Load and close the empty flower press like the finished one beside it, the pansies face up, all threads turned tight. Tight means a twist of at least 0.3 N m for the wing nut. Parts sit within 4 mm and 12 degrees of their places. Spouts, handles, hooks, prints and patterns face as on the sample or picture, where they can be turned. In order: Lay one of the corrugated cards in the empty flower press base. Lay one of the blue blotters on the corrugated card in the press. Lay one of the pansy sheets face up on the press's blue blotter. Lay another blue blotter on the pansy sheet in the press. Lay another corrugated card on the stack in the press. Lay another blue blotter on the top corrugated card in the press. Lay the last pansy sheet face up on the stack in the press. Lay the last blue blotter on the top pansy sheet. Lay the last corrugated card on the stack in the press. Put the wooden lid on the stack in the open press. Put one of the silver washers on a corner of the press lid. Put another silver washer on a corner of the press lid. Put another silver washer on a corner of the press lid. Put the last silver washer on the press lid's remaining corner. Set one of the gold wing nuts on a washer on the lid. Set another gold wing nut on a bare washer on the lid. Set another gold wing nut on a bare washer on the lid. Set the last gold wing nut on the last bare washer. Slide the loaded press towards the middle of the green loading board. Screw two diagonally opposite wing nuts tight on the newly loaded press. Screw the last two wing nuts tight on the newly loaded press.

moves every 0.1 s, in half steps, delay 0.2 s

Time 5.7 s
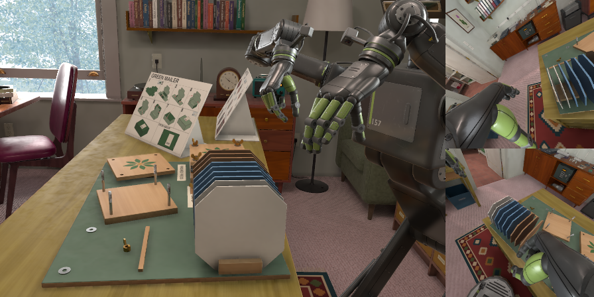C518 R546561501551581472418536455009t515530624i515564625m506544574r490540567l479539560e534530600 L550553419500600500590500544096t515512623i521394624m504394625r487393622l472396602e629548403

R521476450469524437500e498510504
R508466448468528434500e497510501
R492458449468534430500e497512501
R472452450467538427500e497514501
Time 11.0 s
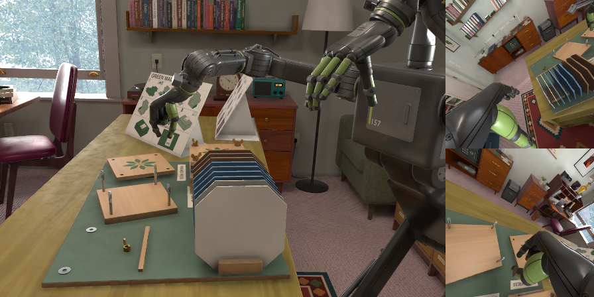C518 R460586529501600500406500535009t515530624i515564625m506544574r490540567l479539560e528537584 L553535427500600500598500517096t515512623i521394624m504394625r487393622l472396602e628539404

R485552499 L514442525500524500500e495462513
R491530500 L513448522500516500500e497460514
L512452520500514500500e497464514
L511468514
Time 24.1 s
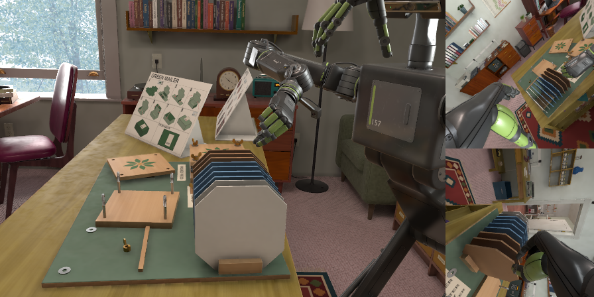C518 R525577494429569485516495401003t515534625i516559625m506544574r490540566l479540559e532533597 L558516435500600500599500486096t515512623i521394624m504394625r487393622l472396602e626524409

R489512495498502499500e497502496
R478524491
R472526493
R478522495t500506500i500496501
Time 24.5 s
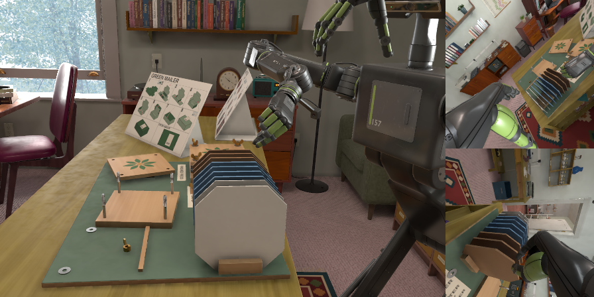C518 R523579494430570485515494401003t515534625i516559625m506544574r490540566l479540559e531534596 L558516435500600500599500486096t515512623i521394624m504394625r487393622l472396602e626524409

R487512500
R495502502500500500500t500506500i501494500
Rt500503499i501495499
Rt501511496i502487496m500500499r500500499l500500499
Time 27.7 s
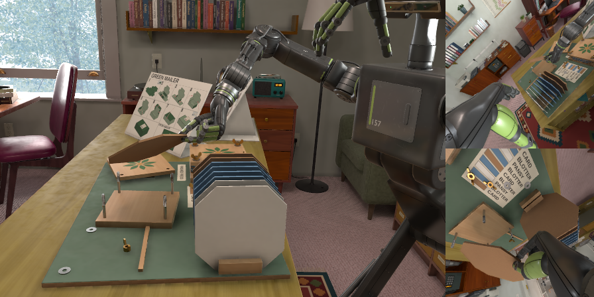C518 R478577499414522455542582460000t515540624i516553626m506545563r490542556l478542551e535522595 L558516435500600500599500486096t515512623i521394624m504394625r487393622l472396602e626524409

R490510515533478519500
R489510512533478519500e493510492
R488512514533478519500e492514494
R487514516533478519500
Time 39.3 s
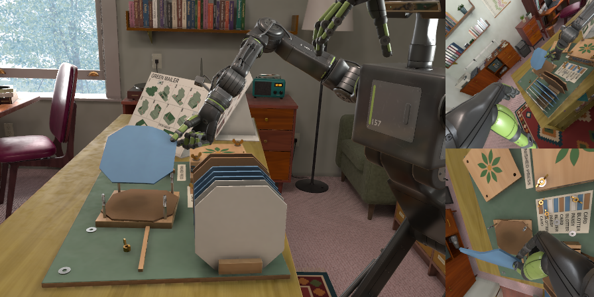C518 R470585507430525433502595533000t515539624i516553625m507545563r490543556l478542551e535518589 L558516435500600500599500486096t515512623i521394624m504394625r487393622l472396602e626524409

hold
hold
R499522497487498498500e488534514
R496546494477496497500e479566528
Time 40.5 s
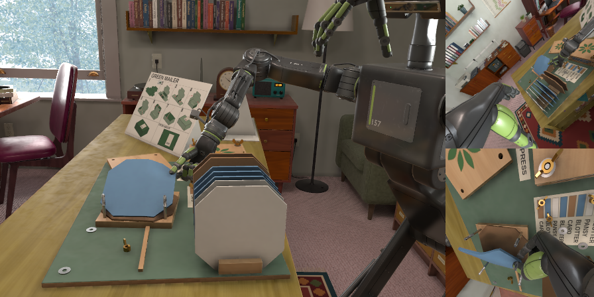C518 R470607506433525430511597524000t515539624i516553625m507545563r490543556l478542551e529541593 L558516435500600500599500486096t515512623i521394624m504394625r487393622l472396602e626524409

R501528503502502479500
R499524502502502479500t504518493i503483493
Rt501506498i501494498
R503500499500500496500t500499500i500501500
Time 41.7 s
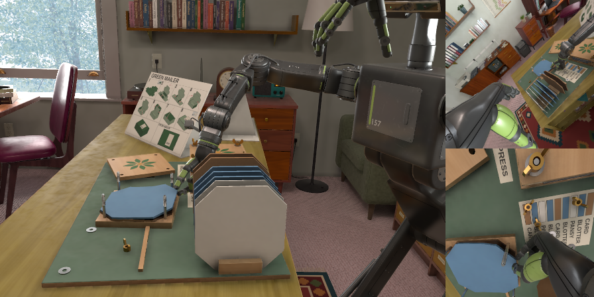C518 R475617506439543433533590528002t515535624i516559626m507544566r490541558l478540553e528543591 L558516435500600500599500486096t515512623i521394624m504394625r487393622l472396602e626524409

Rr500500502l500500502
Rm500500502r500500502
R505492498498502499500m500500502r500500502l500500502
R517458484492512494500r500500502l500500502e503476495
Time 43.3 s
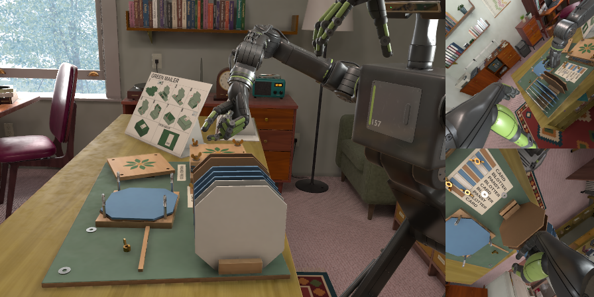C518 R495568485422543455558576471002t515535624i516559626m506544574r490541566l478539559e534519583 L558516435500600500599500486096t515512623i521394624m504394625r487393622l472396602e626524409

R550494440463550475500e513476448
R550498440463548475500e515480445
R550498440463548475500
R555498436463550472500
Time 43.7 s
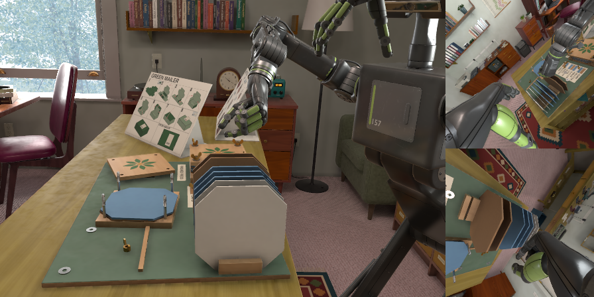C518 R505564472417549472553553434002t515535624i516559626m506544574r490541566l478539559e537513573 L558516435500600500599500486096t515512623i521394624m504394625r487393622l472396602e626524409

R557500432463548475500
R561512428469542477500
R567520422472536479500e524514409
R568526420477530484500e531518404
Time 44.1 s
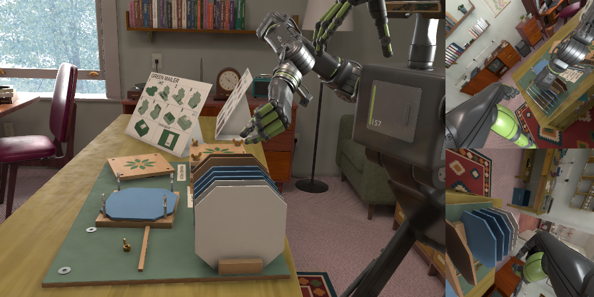C518 R518565456421561489529520406002t515535624i516559626m506544574r490541566l478539559e541512554 L558516435500600500599500486096t515512623i521394624m504394625r487393622l472396602e626524409

R563530424480526487500e524538409
R533538443485518490500e502564434
R500542464491512495500e487576460
R489528486495506497500e488554480
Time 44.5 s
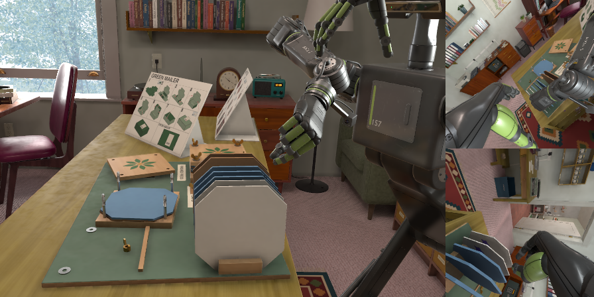C518 R532572439427569495509503400002t515535624i516559626m506544574r490541566l478539559e545520536 L558516435500600500599500486096t515512623i521394624m504394625r487393622l472396602e626524409

R496510498
hold
hold
hold
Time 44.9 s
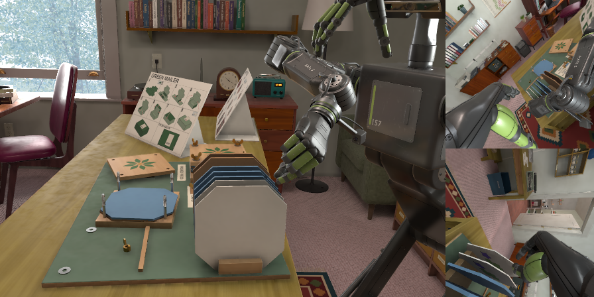C518 R531577436429570496505500400002t515535624i516559626m506544574r490541566l478539559e544527534 L558516435500600500599500486096t515512623i521394624m504394625r487393622l472396602e626524409

hold
R492504503
R486510502e492524498
R482514500501500498500e489532499
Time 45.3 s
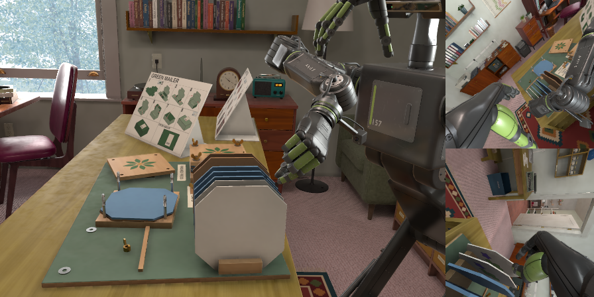C518 R531577435428570496505500400002t515535624i516559626m506544574r490541566l478539559e544527534 L558516435500600500599500486096t515512623i521394624m504394625r487393622l472396602e626524409

R482514500e490534497
R480516499e489538499
R479520501t500504501i501494500e488542501
R485512503e491536500
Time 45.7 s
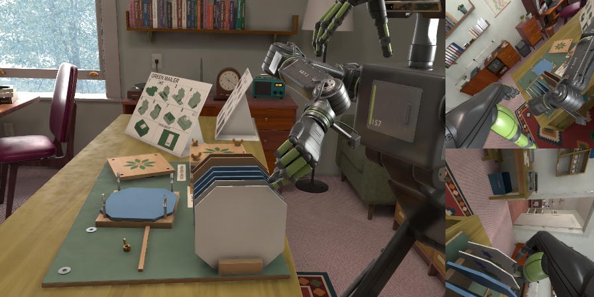C518 R528580435429570497505500400002t515535624i516559626m506544574r490541566l478539559e542532534 L558516435500600500599500486096t515512623i521394624m504394625r487393622l472396602e626524409

R494504504t500504500i501493499e496522500
Rt500506499i501495499e498514499
Rt501510497i502490497m500500499r500500499
Rt501518493i503482493m500500497r500500497l501500497
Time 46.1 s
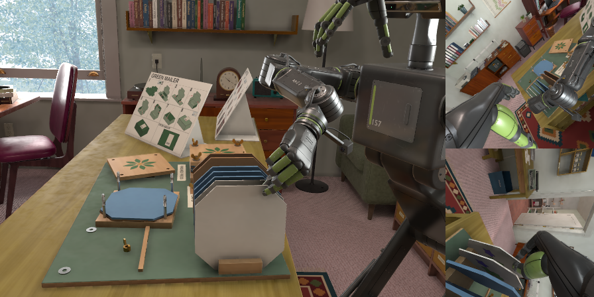C518 R524584435429571497505500400000t515538625i516554626m506544574r490541566l478539559e540539534 L558516435500600500599500486096t515512623i521394624m504394625r487393622l472396602e626524409

Rt502524489i504475488
R501494503m500500497r500500497
R496470503498500504500t503523490i504475488m500500497r500500497l501501498e499502502
R492446503499500506500i504475488m500500497l501501498e501498498
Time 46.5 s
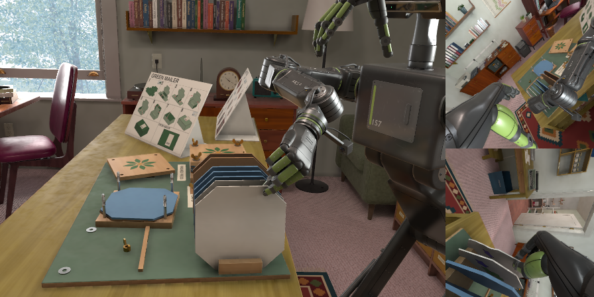C518 R524584435429570497505500400000t515541624i518552626m506544571r490541563l479539557e540540534 L558516435500600500599500486096t515512623i521394624m504394625r487393622l472396602e626524409

R489436504498500508500m500500497r500500497l500500498e503484499
R483434503500500509500i505476488m500500497l500500498
R464438500500500513500m500500497r500501497l500500498
R445446497498500517500
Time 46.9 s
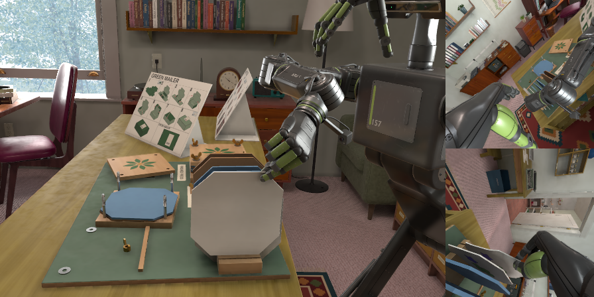C518 R522573434426567496505500400000t514541624i517552626m506544568r490540560l479540554e540536535 L558516435500600500599500486096t515512623i521394624m504394625r487393622l472396602e626524409

R421460496497500519500m500500497r499501498l500501498
R406474495498500521500
R399484496497500523500
R403484498499498524500m500501499r500501499l500501499
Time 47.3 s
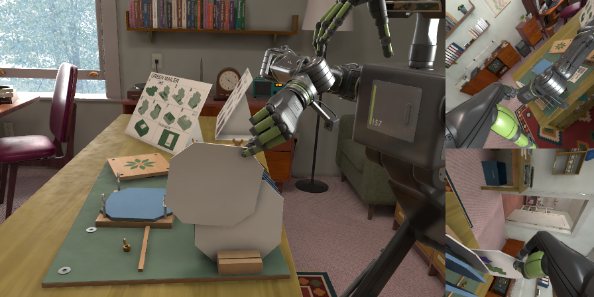C518 R508563433418557496505500400000t514541624i517552626m506544564r490541557l479540552e540535535 L558516435500600500599500486096t515512623i521394624m504394625r487393622l472396602e626524409

R417490514508492524500
R436498533518486527500e483514525
R458506548526480524500
R475510554529478522500
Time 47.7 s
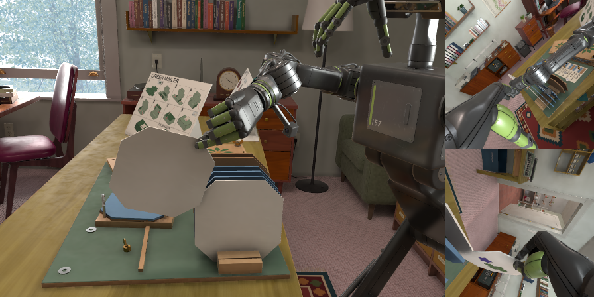C518 R490560433411544495507503400000t514541624i517552626m506545563r490542556l478542551e540537535 L558516435500600500599500486096t515512623i521394624m504394625r487393622l472396602e626524409

R487510556530478520500
R492514556531480518500t505524489r500501500
R492514556531480518500
R492514556531478518500
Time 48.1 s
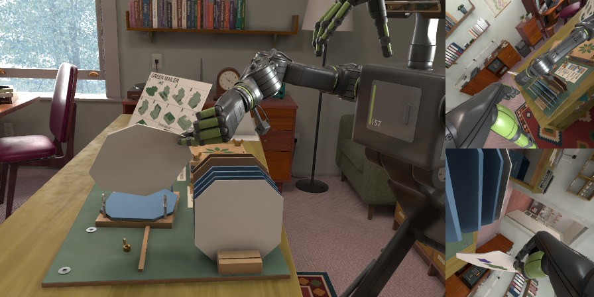C518 R482562445405529487522529407000t514541624i517552626m506545563r490542556l478542551e533536549 L558516435500600500599500486096t515512623i521394624m504394625r487393622l472396602e626524409

R492514559532478516500
R491512558534480517500
R491512558533480519500e497478541
R491514558533478519500e499478542
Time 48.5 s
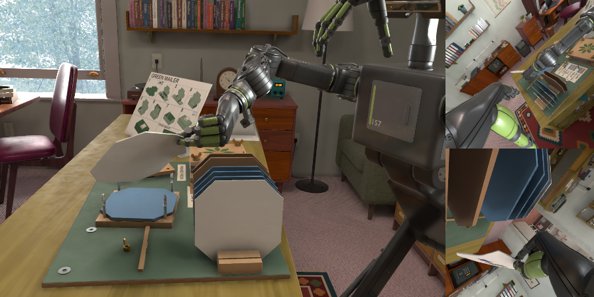C518 R480565456405520477530553421000t515541624i517552626m506545563r490543556l478542551e531533560 L558516435500600500599500486096t515512623i521394624m504394625r487393622l472396602e626524409

R491512558532478516500e499482542
R491512558532480516500e500484540
R491512558533480519500e502484539
R491514558533478519500e503486538
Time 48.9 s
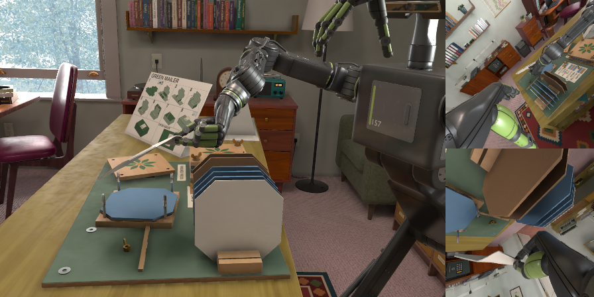C518 R478568466407514467532572439000t515541624i517552626m506545563r490543556l478542551e530529567 L558516435500600500599500486096t515512623i521394624m504394625r487393622l472396602e626524409

R489512557531478518500
R489512557531480518500
R491512558533480519500
R491512558533478519500
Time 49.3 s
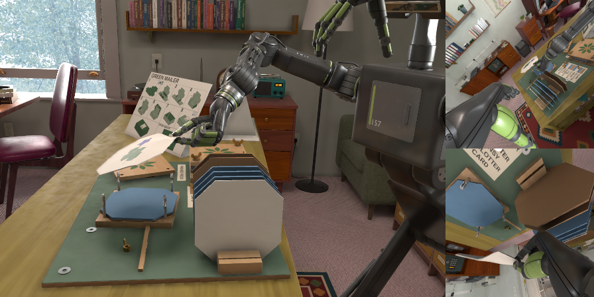C518 R475571479412510454528590466000t515541624i517552626m506545563r490543556l478542551e531525578 L558516435500600500599500486096t515512623i521394624m504394625r487393622l472396602e626524409

R490510555533478519500
R490510555534480517500t506523490
R489510557533480519500
R490512555531478518500e503508538
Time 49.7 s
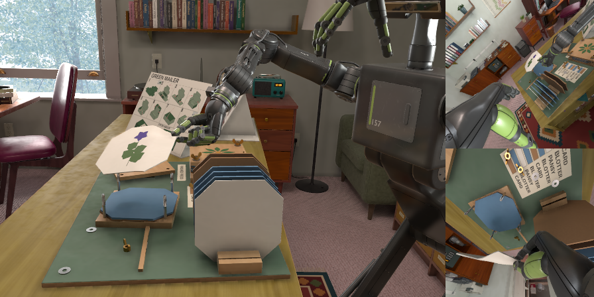C518 R474574489418510444519598490000t515541624i517552626m506545563r490543556l478542551e532524585 L558516435500600500599500486096t515512623i521394624m504394625r487393622l472396602e626524409

R490512555531478518500e503512538
R491516554531480518500e504508531
R493528541524486514500e500518522
R496538525516490508500e494532517
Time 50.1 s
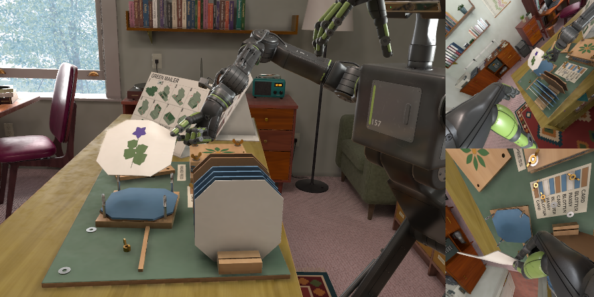C518 R471577501426514434505599515000t515541624i517552626m506545563r490543556l478542551e533525593 L558516435500600500599500486096t515512623i521394624m504394625r487393622l472396602e626524409

R501528512
hold
R502498501501500503500
R502496501
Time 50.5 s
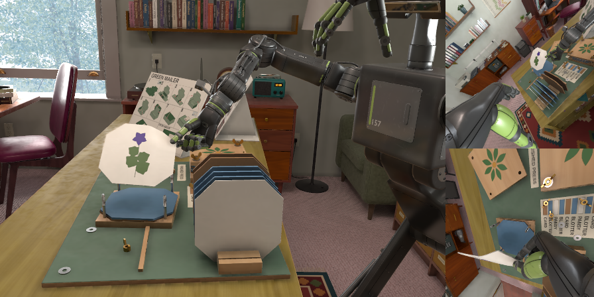C518 R470584507431518430497596528000t515541624i517552626m506545563r490543556l478542551e533529597 L558516435500600500599500486096t515512623i521394624m504394625r487393622l472396602e626524409

R502496501500500500500
hold
hold
R501518498490502488500
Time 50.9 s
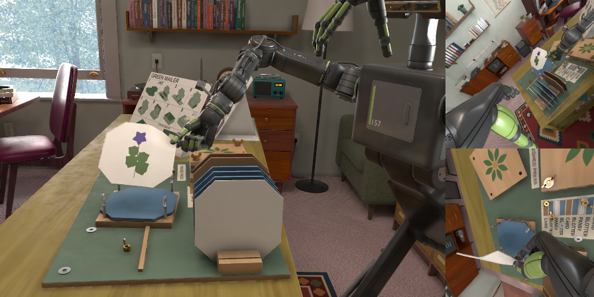C518 R470584507431518430496596529000t515541624i517552626m506545563r490543556l478542551e533529597 L558516435500600500599500486096t515512623i521394624m504394625r487393622l472396602e626524409

R502540496483504480500
R501554498486504484500
R500556500494502490500
R502558501498500495500
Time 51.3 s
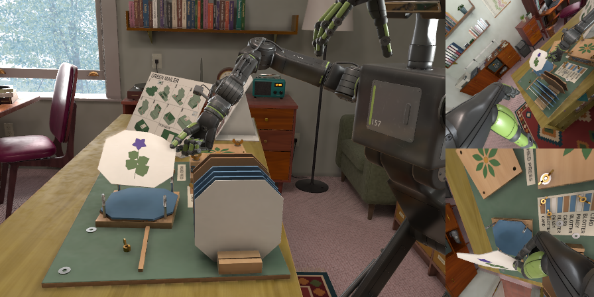C518 R470588507431519430504597523000t515541624i517552626m506545563r490543556l478542551e532532597 L558516435500600500599500486096t515512623i521394624m504394625r487393622l472396602e626524409

R503554499499500497500
R502542501501500494500
R502530501503500490500
R502526501505500487500
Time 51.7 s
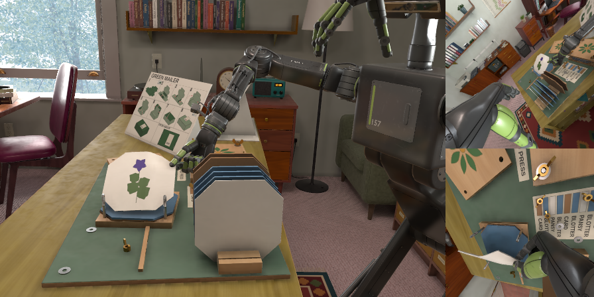C518 R470602506431521430510598520000t515541624i517552626m506545563r490543556l478542551e530539595 L558516435500600500599500486096t515512623i521394624m504394625r487393622l472396602e626524409

R503526504505500485500
R501526503504500484500
R501526503504500484500
R501524503505500485500
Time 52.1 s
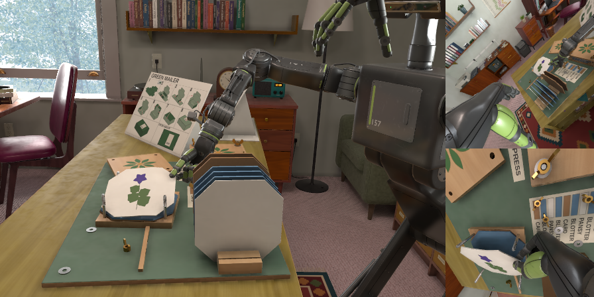C518 R470609507434530431519595523000t515541624i517552626m506545563r490543556l478542551e529541593 L558516435500600500599500486096t515512623i521394624m504394625r487393622l472396602e626524409

R501522503505498487500t505518493i504482492
R502510501503498490500t501506498i501494498e497504487
R502498501t500499500i500501500
R506494501t500497500i500503500
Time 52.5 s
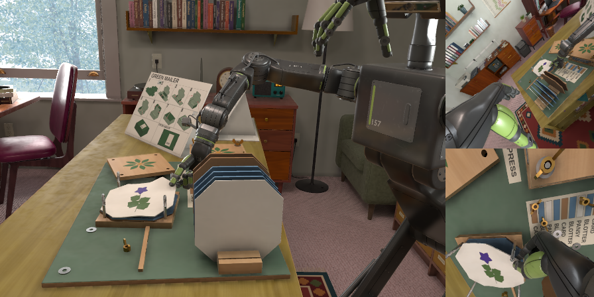C518 R470614507438538432528592525000t515541624i516552626m506545563r490543556l478542551e528543591 L558516435500600500599500486096t515512623i521394624m504394625r487393622l472396602e626524409

R513498502t500495500i499504500
R518502500t500494500i499506499m500499505r500498503l500499504
R522504500t500496500m500499504r500497504l500499503
R530506502503502499500t501499500i500503500m500499507r500498506l501498506
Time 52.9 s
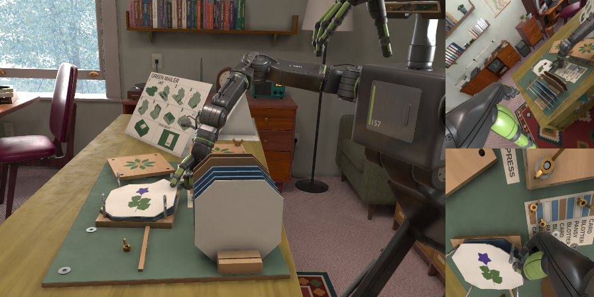C518 R471615507439540432530592526000t515537624i516555626m506545563r490543556l478542551e529542591 L558516435500600500599500486096t515512623i521394624m504394625r487393622l472396602e626524409

R533504501m500500504l500500503
R522500500501500498500t500501500m500501504l500500503
Rm500500502r500500502l500500502
Rm500500502r500500502
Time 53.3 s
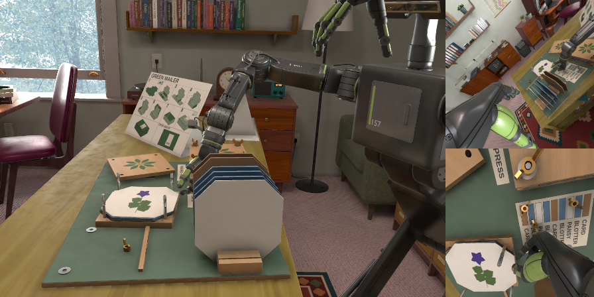C518 R477616507438541433531591527003t515534624i516560626m506544570r490540562l478540556e529541591 L558516435500600500599500486096t515512623i521394624m504394625r487393622l472396602e626524409

Rm500500502r500500502
R505492498498502499500m500500502r500500502l500500501
R520458488490514493500
R534418477481526484500m500500501e508462506
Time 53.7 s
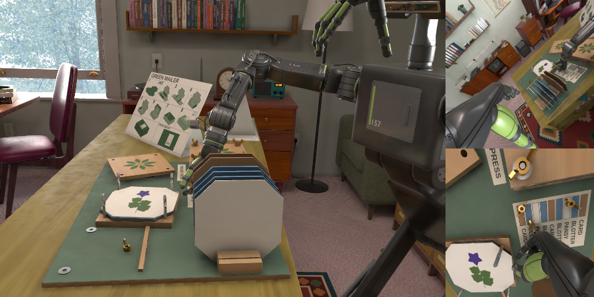C518 R477616507439541433532591527002t515534624i516559626m507544573r490540565l478540558e529541592 L558516435500600500599500486096t515512623i521394624m504394625r487393622l472396602e626524409

R541400472475530478500l501499501e510456507
R542400470475532478500
R540402471475532478500
R540400469475532478500
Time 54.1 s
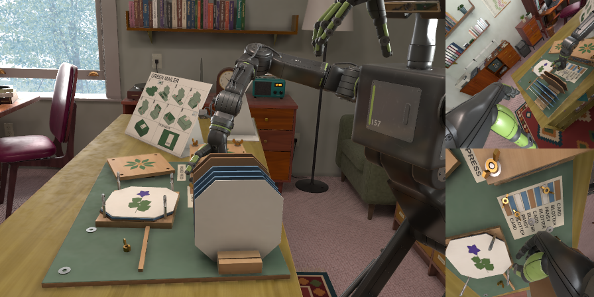C518 R483602503433540438544589510002t515534624i516559626m507544574r490540566l478540559e530534593 L558515435500600500599500486096t515512623i521394624m504394625r487393622l472396602e626524409

R546406467472536477500e512460495
R551418461470540476500e513458488
R558440457467544472500e509466482
R561464455466544469500e505476478
